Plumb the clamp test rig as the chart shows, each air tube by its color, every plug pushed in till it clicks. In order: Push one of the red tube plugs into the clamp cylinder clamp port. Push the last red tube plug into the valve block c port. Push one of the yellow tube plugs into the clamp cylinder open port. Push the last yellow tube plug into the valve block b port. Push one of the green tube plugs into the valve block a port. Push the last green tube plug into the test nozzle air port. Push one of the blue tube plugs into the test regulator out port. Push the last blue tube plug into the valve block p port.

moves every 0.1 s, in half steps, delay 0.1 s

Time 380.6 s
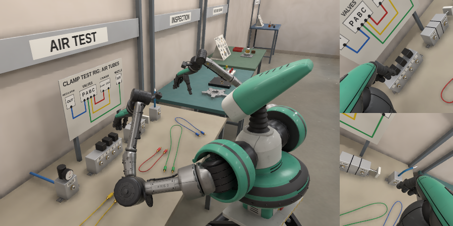C526 R517619570500600499431501572096t515488623i521606624m504606625r487607622l472604602e605618554 L458634483500600499569500428096t515512623i521394624m504394625r487393622l472396602e470649410

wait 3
R500502500e506494499 L500502500e504494491
Re510488497 Le508490486
Re511484496 Le512486481
Re511486496 Le512486481
Re513482495 Le513482479
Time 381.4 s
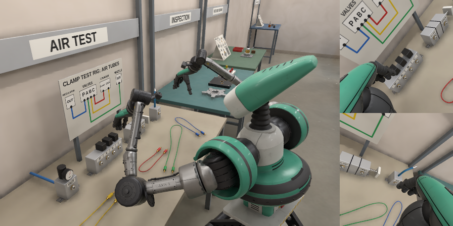C526 R517619570500600500431500573096t515488623i521606624m504606625r487607622l472604602e607615553 L458634483500600499569500428096t515512623i521394624m504394625r487393622l472396602e471647406

R500504500e513480495 Le514480476
Re515476494 L500502500e516476475
Re515476494 Le517476474
Re515474494 Le517474474
Re514474492 Le516472475
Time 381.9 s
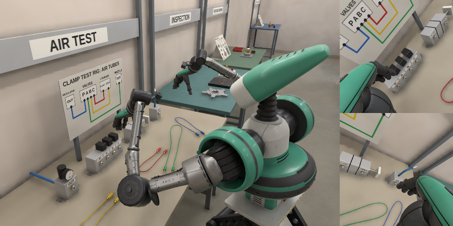C526 R517620570500600499431501573096t515488623i521606624m504606625r487607622l472604602e611608551 L458635483500600499569500428096t515512623i521394624m504394625r487393622l472396602e475640400

Re512474493 Le517472477
Re512474493 L500500500e517472477
R500500500e512472493 Le517470477
R500500500e512472493 Le515468478
Re510472494 Le516470479
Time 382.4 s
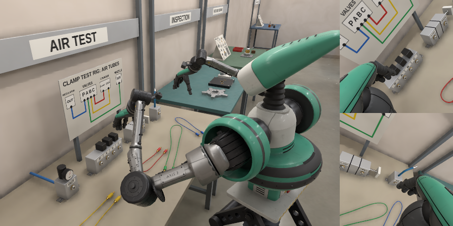C526 R517619570500600499431501573096t515488623i521606624m504606625r487607622l472604602e614601549 L458635483500600499569500428096t515512623i521394624m504394625r487393622l472396602e479633394

R500500500e510472494 Le514470480
Re509474495 L502500499e513472483
Re507478496 Le511476487
R500500500e505484497 L500498500e508482491
Re503488498 Le505484493
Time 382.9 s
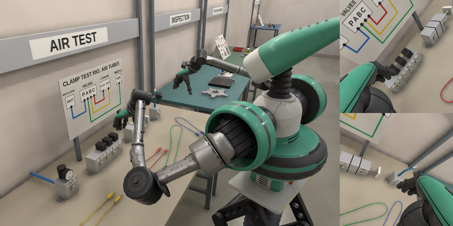C526 R517620570500600499431501573096t515488623i521606624m504606625r487607622l472604602e616595548 L458635483500600499569500428096t515512623i521394624m504394625r487393622l472396602e482626391

R500498500
Re502494499 Le502494496
hold
hold
R502498499
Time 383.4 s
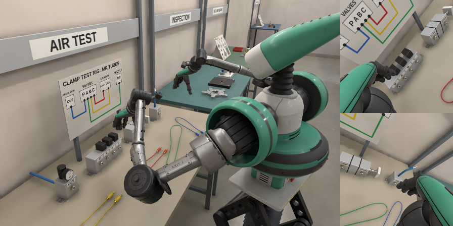C526 R517620570500600499431501573096t515488623i521606624m504606625r487607622l472604602e616594548 L458635483500600499569500428096t515512623i521394624m504394625r487393622l472396602e483624390

hold
hold
R513498486
R526498473
R534498467
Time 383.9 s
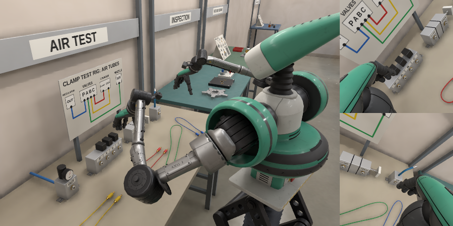C526 R519620568500600499431501572096t515488623i521606624m504606625r487607622l472604602e617594548 L458635483500600499569500428096t515512623i521394624m504394625r487393622l472396602e483624390

R532498468
R520498479500500500500
hold
hold
hold
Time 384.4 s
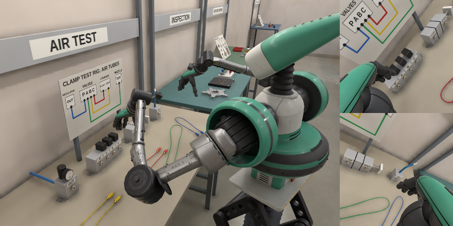C526 R524619563500600500431500573096t515488623i521606624m504606625r487607622l472604602e623594548 L458634483500600499569500428096t515512623i521394624m504394625r487393622l472396602e483624390

hold
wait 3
R500498500
hold
hold
B502502503
